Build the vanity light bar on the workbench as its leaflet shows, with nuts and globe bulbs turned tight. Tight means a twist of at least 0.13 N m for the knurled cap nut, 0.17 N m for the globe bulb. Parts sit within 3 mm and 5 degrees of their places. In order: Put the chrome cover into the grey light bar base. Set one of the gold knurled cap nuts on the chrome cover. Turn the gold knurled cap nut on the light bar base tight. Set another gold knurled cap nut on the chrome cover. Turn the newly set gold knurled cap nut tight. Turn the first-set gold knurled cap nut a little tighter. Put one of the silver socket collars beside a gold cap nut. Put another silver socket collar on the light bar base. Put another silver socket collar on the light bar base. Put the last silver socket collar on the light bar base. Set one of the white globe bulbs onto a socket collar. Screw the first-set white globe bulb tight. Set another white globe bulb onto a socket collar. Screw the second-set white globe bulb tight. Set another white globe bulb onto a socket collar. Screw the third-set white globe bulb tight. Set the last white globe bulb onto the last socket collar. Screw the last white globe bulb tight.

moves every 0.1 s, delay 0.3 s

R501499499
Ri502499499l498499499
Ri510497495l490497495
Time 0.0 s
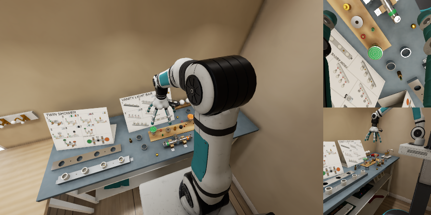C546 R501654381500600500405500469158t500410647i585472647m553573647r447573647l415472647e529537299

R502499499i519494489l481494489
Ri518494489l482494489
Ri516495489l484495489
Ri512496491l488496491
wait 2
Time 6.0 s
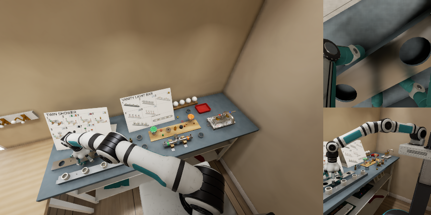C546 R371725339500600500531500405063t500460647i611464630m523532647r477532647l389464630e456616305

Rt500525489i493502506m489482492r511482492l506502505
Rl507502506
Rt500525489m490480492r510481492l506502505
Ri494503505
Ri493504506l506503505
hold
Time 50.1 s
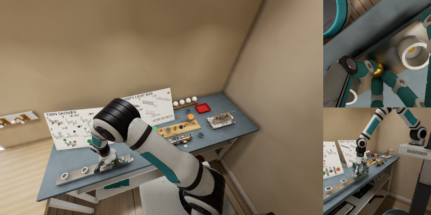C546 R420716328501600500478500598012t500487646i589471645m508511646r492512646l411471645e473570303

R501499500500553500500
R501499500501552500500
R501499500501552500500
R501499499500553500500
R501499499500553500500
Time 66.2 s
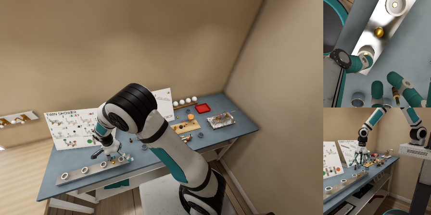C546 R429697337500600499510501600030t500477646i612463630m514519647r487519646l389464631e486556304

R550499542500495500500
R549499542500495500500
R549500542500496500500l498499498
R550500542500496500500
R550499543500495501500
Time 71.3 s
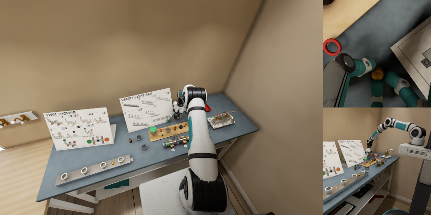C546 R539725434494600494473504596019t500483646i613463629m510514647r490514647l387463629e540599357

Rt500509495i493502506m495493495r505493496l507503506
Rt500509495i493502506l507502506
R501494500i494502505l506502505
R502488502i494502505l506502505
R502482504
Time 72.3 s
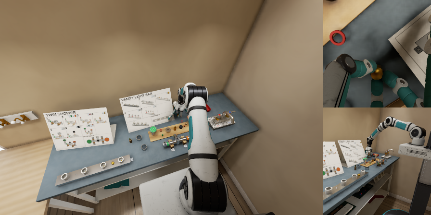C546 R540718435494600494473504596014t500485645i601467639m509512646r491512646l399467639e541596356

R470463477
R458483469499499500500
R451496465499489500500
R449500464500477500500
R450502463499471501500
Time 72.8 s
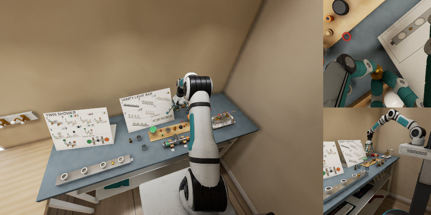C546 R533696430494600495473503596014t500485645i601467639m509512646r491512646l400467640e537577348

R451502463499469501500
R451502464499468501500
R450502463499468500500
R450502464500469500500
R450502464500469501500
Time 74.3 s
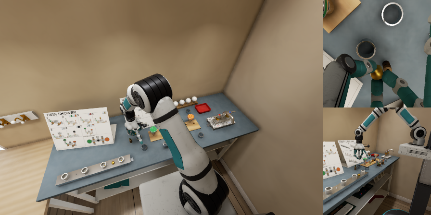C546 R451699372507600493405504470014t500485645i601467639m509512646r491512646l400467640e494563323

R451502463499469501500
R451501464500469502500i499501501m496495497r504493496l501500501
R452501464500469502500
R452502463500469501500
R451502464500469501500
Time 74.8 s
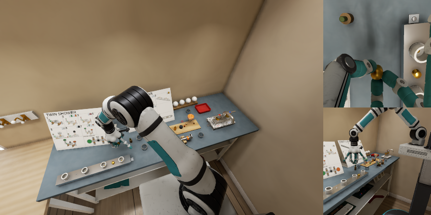C546 R424701352509600496439502421014t500485645i601467639m509512646r491512646l400467640e480568312

R451502464500469502500
R452502464499469502500
R453502463499469502500
R452502464500469502500
R452502464500469502500
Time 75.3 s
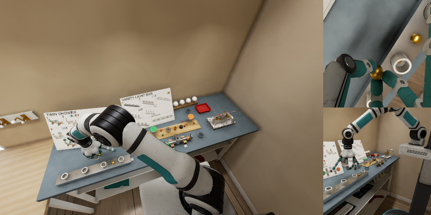C546 R396702333508600501494502400014t500485645i600468640m509512646r491512646l401468640e467577301

R459509468500469502500
R467517474500470502500
R480522484500477502500
R492522493500487501500
R499514499500494501500
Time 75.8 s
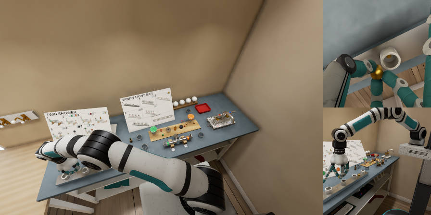C546 R371705314504600504552501414014t500485645i600468640m509512646r491512646l401468640e456594291

hold
hold
R502498499
Rr505494496
hold
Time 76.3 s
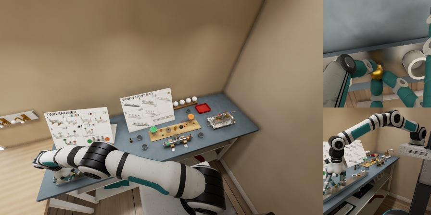C546 R365714310502600505571502430014t500485645i600468640m509512646r491512646l401468640e453605289

hold
R503498500
hold
hold
R502499499
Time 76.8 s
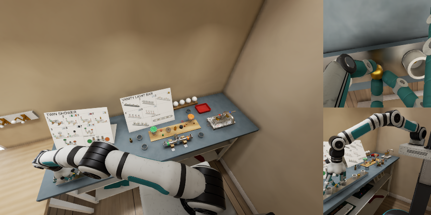C546 R365714310502600505571502429014t500485645i600468640m509512646r491512646l401468640e453604289

hold
R502500499
R502501499
R503502499
R502502499
R502502499
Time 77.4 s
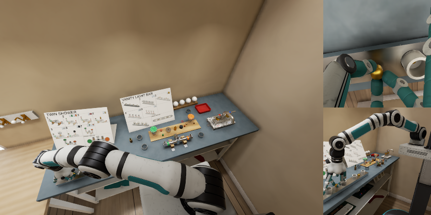C546 R365714310502600505571502429014t500485645i600468640m509512646r491512646l401468640e453604289

R502502499
R502502499
R501502499
R501501500
R501501499
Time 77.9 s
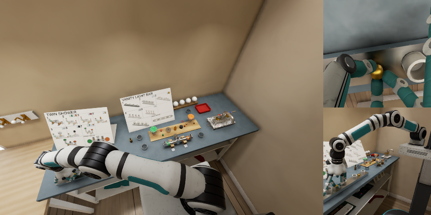C546 R365716310502600505571502429014t500485645i600468640m509512646r491512646l401468640e453605289

R501502499
R502498499
R502498499
hold
hold
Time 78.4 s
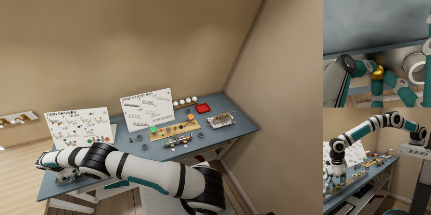C546 R365717310502600505571502429014t500486645i600468640m509512646r491512646l401468640e453606289

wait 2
R501499499500507500500
R501499500500516500500
R501499500499532501500
R501499500498547502500t500507497m495494496
R501499500498553503500
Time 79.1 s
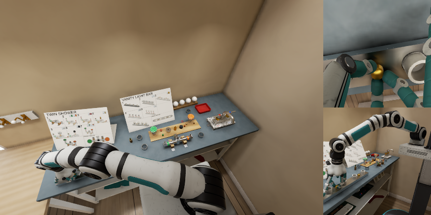C546 R365717310502600505568502426014t500485645i600468640m509512646r491512646l401468640e453606289

R502499500498550503500
R502500499499531502500
R501500499500511501500
Rt500508496m493494496r504493496
hold
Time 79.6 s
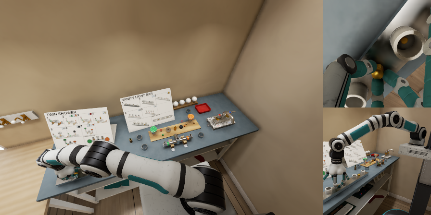C546 R365717310501600501494501400014t500486645i600468640m510512646r492512646l401468640e453606291

R501499499500500500500
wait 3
Rt500507496m494495496r503495497
R502499499500498500500t500503499m497498499r501498499
R502497499500495500500t500499500m500501500r500501500
R501494499500489500500
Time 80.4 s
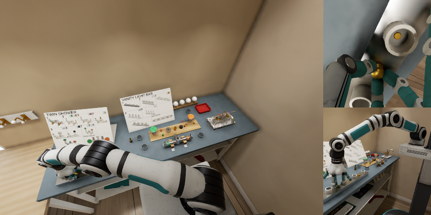C546 R365717310500600501483501401014t500485646i600468640m510512646r492512645l401468640e453605291

R501494499500473500500m501501500r500501500
R502496500500457501500t500499500r499501500
R502499500499449500500i504499497m501502500l496499497
R502499500500448500500t500498501i506498495r498502501l493498495
R502499499500448500500i505498496m500502500l490497492
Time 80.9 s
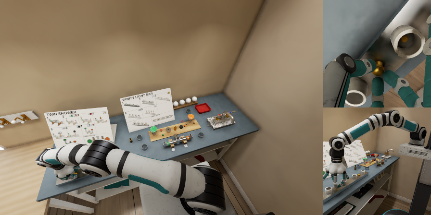C546 R365715310500600500514500401016t500484646i600468640m511513647r492513646l401468640e453604291

R502498499500449500500t500498500i509496492l493498494
R501498499500464501500i509496492r499501500l496499496
R501498500500485501500t500499500i507498494l496499497
R502499500500497500500i504499496l497499497
Ri504499497
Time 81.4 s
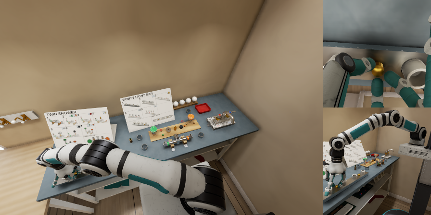C546 R365715310500600500588500453021t500482646i604466637m511515647r490515646l393465635e453604291

Ri506498494m499499500l494498495
Rt500504500m497497500r502497500
R502501499500502500500t500505500m497496500
R502501499500517500500t500505500m497496500r502496500
R501500499500538500500t500504500m500499500r502496500
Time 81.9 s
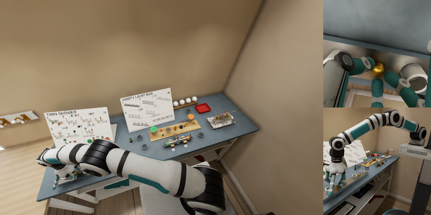C546 R365715310500600500591500459021t500481647i608465634m511515647r489515646l392465634e454604291

R501499499500550500500t500502499m498498498r500499499
R501500499500552500500t500505497i503499497m494495496r503496497l500499500
R502500499500552500500t500509494i499500500m491492494r505493495l503501503
R502499499500553500500t500510494i496501503m491492494l506502505
R501499499500553500500i496502504l507503506
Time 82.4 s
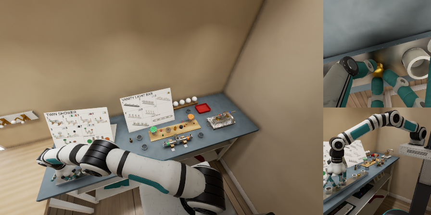C546 R365716310500600500554500416014t500486647i608465633m510512647r491513647l389464631e453605291

R501499499500553500500i497501502l506502505
R501499499500552500500i499501501l506502505
R501499499500552500500i498501501
R501499499500553500500i497501502
R501499499500553500500
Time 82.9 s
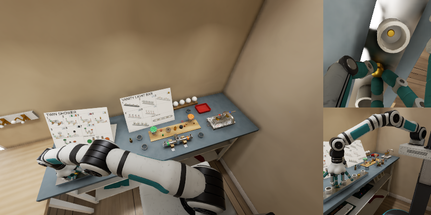C546 R365716310500600500459500409012t500487646i601467639m509511647r492511646l396466637e453605291

R501499499500553500500i496501502m491493494r505495496
R501499499500552500500
R501499499500552500500
R501499499500553500500i496501502m492494495
R501499499500553500500
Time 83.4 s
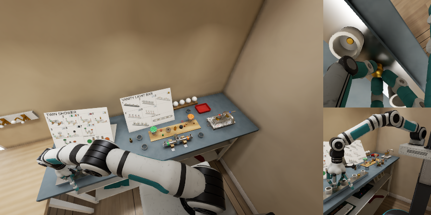C546 R365716310500600500401500485012t500486646i597469642m509511646r492511646l400468640e453605291

R501499499500553500500i496501502r506495496
R501499499500552500500
R501499499500552501500i497501501
R501499499501553501500
R501499500500553500500
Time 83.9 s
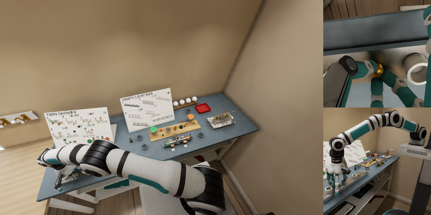C546 R365716310501600500434501575012t500487646i592470644m508512646r491511646l400468640e453605291

R501499500500553500500
R501499500500553500500
R501499499500552500500
R501499499500552500500
R501499499500553500500
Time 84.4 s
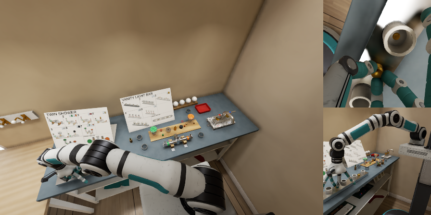C546 R365716310500600500527500596012t500487646i589471645m508512646r491512646l400468640e453605291

R501499499500553500500
R502499499500552500500
R502499499500544500500
R501499499500524500500
hold
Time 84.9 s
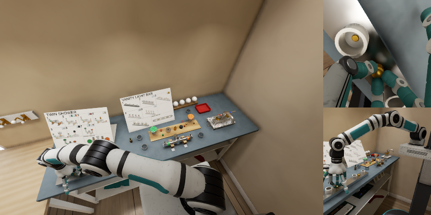C546 R365716310500600500595500530012t500487646i589471645m509512647r492512646l400468640e453605291

R502499499501501501500t500508495m491492494r507494495
hold
R502499499500500500500t500505497i499500500m493495496r506497497
Rr505497498
hold
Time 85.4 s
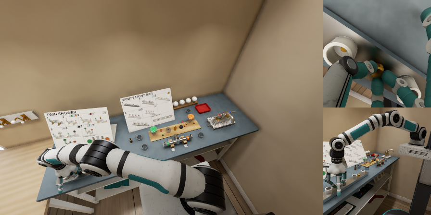C546 R365716310500600500600500499012t500487646i589471645m509512647r492512646l400468640e453604291

Rt500503498m496497497r503498498
R501498499500499500500t500501500m499499500r501499500
R501497500500490500500t500499500m500501500r500500499
R501497500500470500500r500501500
R502498500500454501500m500501499r500501499
R502498499500449501500t500499500
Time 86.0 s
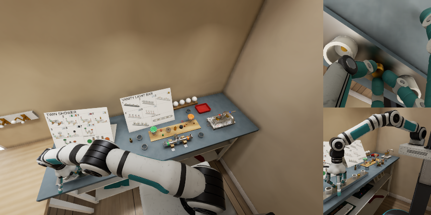C546 R365716310500600500600500501014t500486646i588471645m509513647r492513646l400468640e453605291

R501498499500448500500i502500499m501500500l499500499
R501498499500447500500
R502499500500447500500t500499500i511497495m501500500l494498496
R502499500500448500500
R502499499500448500500i510497494r499500501l494498496
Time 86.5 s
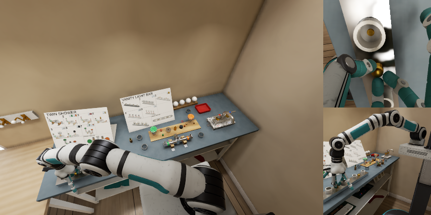C546 R365715310500600500563500577016t500485646i589471645m510514646r491514645l400468640e453604291

R502499499500447501500t500499501i510496493l494498495
R501498499500447501500i511496492l495498495
R501498500500448500500i509497493r499500500
R501498499500448500500i506498495l496499496
R502499499500447500500l493498494
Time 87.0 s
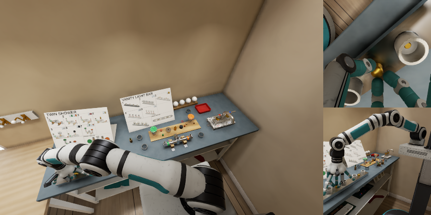C546 R365716310500600500469500595018t500483646i604466636m510514646r490514646l392465634e454604291

R502499499500447500500i503499497
R502499500500448500500
R502499499500448500500l497499497
R502499499501447500500i502499498
R501499499501447501500
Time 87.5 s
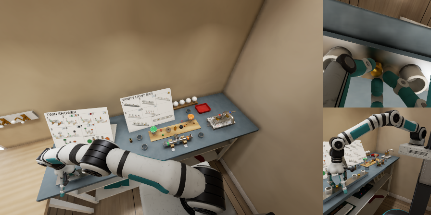C546 R365715310500600500403500526018t500483647i611464630m509513646r490514646l388464631e453604291

R501498499500448500500
R502498500500448500500i501500499
R502499500500447500500
R502499499500447500500
R501499498500448500500r500501501
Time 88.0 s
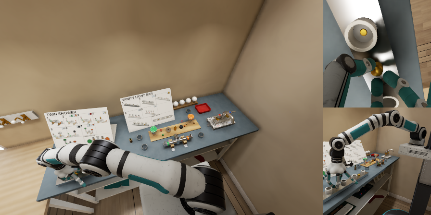C546 R365715310500600500426500433018t500483647i613463629m510514646r490514646l388464630e453604291

R501498499500448500500
R502498500500447501500
R502499500500447501500
R502499499500448500500
R501498499500448500500
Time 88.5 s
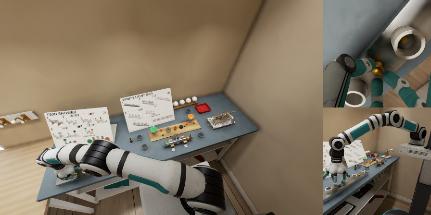C546 R365715310500600500516500401019t500483647i611464631m510514646r489514647l388464630e453604291

R501498499500450501500
R502499500500467501500
hold
hold
R501498499501500500500
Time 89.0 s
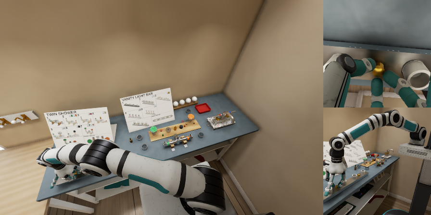C546 R365716310500600499589500455019t500483647i611464631m510514646r489514647l388464630e454604291

hold
hold
R502500499500501500500t500502500r501498500l499499499
R502501499500505500500t500505500m498497501r503495500
R502501499500523500500t500505500r504495500
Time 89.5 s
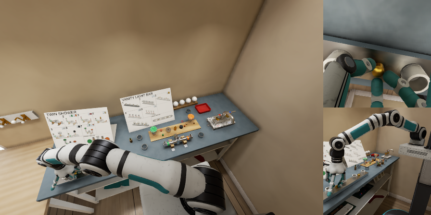C546 R365715310500600500591500459019t500483647i611464631m510514646r489514647l388464630e454604291

R502500500500542500500t500502500m498498500r502498500
R502500500500551500500t500504497i501500499m497497497r502496497
R502500500500553500500t500508495i498501502m495495495r504493495l504501503
R502500499500553500500t500508495i495502505l507503506
R502500499500553500500t500510494i493502506m494494495r505492494
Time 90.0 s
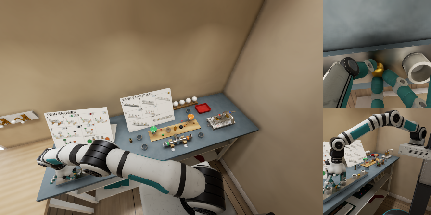C546 R365716310500600500566500425014t500486648i611464631m510512648r492512648l387463629e453604291

R502499499500553500500t500511494i493502505r505492494l506502505
R502499499500553500500i494502504r505492495l506502505
R502499499500553500500i496501503l506502504
R502499499500552500500t500510494i493502504l506502504
R501499499500552500500i494502504l506502504
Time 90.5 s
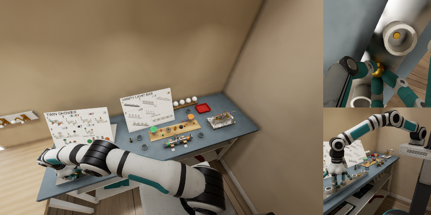C546 R365716310500600500472500404012t500487646i603467638m509512646r492511646l395466636e453605291

R501499499500553500500i497501502m495493496l507502504
R501499498500553501500i497501502
R501499498500552501500
R501499499500552500500i499500500r505492495l504501502
R501499499500553500500
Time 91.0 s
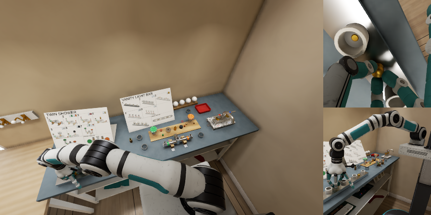C546 R365716310500600500404500472012t500487646i596469642m509512646r492511646l405469642e453605291

R501499499500553500500i499500500m495494496l504501502
R501499499500553501500i497501501
R501499499500553501500
R501499499500552500500i496501502
R500499499500552500500
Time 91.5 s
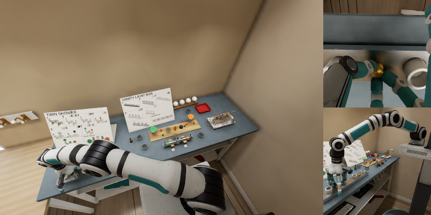C546 R365716310501600500424500565012t500486646i594469643m509512646r491511646l410470645e453605291

R501499499500553501500
R501499500500553501500
R501500500500553500500
R501499500500552500500
R501499500500552500500
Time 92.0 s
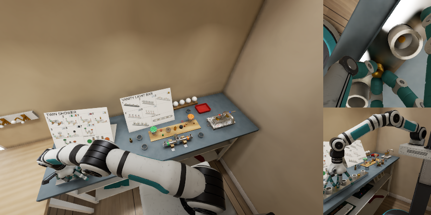C546 R365716310500600500514500599012t500487646i589470645m508512646r491511647l411471645e453605291

R501500500500553500500
R501500500500553501500
R501499499500552501500
R501499500500539500500
R501500500500518500500
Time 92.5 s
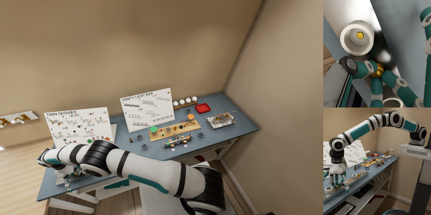C546 R365716310500600500591500542012t500487646i589470645m509512646r491511647l411471645e453605291

hold
hold
R502498500501498500500t500507497m496495497r504494497
R502497500501494500500t500502499m499498499r501498499
R501497500500477500500t500500499m500501500r500501500
